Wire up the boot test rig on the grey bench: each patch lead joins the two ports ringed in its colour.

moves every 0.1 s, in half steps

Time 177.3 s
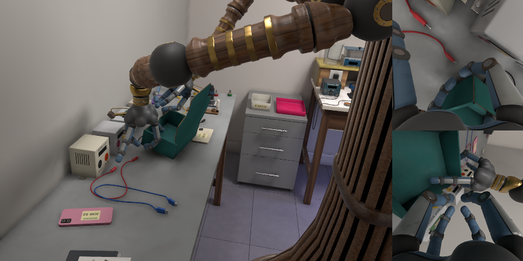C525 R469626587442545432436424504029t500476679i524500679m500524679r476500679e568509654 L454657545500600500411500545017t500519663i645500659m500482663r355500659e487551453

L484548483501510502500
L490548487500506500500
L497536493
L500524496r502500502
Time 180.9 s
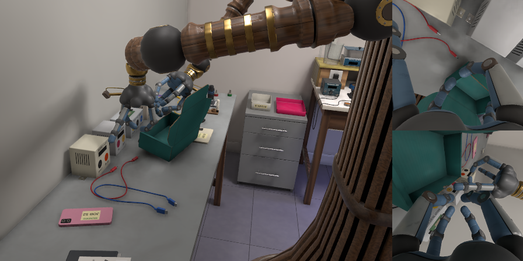C525 R469626587442545432436424504029t500476679i524500679m500524679r476500679e568509654 L451637543500600500413500549017t500519663i646500657m500482663r356500660e483541447

hold
hold
hold
hold
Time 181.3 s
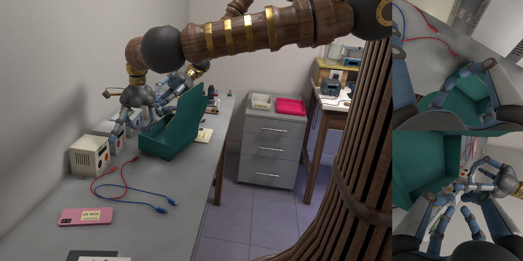C525 R469626587442545432436424504029t500476679i524500679m500524679r476500679e568509654 L451637543500600500413500549017t500519663i646500657m500482663r356500660e483541447

hold
hold
hold
Rt500498500i503500500m500502500r497500500 L500492474
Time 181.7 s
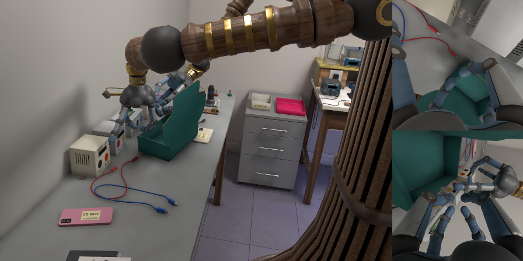C525 R469626587442545432436424504029t500476679i524500679m500524679r476500679e568509654 L452637543500600500413500549017t500519663i646500657m500482663r356500660e483541447

R501498497503500501500t500493500i507500500m500507500r493500500 L499484446
R496496495514496503500t500494500e497500499 L494476414e491484421
R488494492527494508500 L492472391e493480405
R480492489545490514500 L490474381e500484396
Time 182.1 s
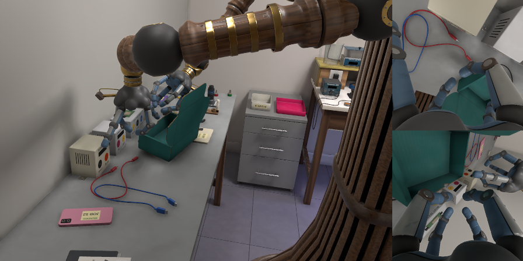C525 R467626587442552437439421491041t500470679i531500679m500531679r470500679e569508655 L450632523500600500413499549017t500519663i646500657m500482663r356500660e481538429

R476494488559488517500 L491480380e506488400
R476494488563484515500 L488484382e512490404
R480496489563478511500 L488488382e517490406
R486498486563474506500 L488494382e523492408
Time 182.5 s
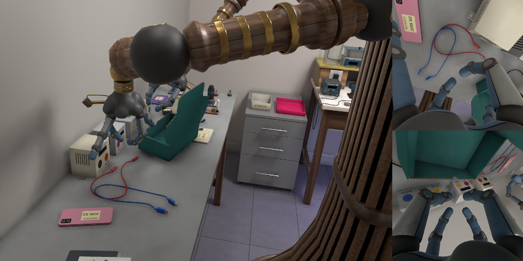C525 R462626585444571458452431446042t500469679i531500679m500531679r469500679e568504654 L447629497500600500413500549017t500519663i646500657m500482663r356500660e484535405

R492500480561470501500 L487496380e528494410
R496502480558466493500e383402416 L486496378e531494413
R499502481554464489500e376398395 L487496386e531492424
R504502483540468486500e389410390 L493498421e519494453
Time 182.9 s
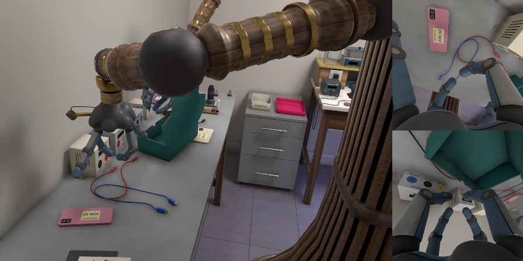C525 R461628582456587478469462413042t500469679i531500679m500531679r469500679e548487640 L444629472500600500413500549017t500519663i646500657m500482663r356500660e491533385

R504502490529474486500e408426393 L497498456
R504502494523478488500e428450411 L500498474
R504502494522478486500e446474432 L500496478
R506504493520476485500e455488445 L501498487
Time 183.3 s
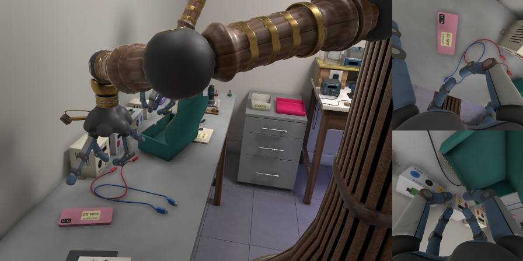C525 R462629581468594487483481403042t500469679i531500679m500531679r469500679e535476624 L443629466500600500413500549017t500519663i646500657m500482663r356500660e494532379

R506504489518474486500e465494456 L502498495
R504504488516474487500e476514478 L503498497
R504506490515474485500e486536502 L503498497
R507508491517466478500e490558517
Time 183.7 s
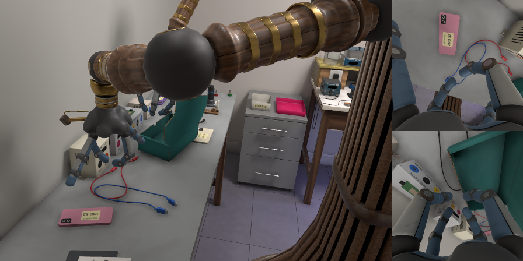C525 R463630579481598494502494400042t500469679i531500679m500531679r469500679e530477619 L443628465500600500413500549017t500519663i646500657m500482663r356500660e494532378

R506510489519458473500e487582521
R506510489517460473500e487582516
R504508490513468479500e484568504
R503504492508480488500e490546502
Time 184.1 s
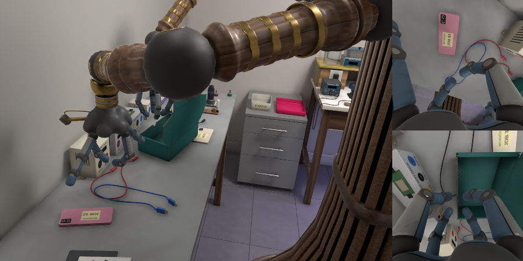C525 R464632577500600502529502404042t500469679i531500679m500531679r469500679e528491623 L443629466500600500413500549017t500519663i646500657m500482663r356500660e494532378

R503500497505490496500e495536504
hold
hold
hold
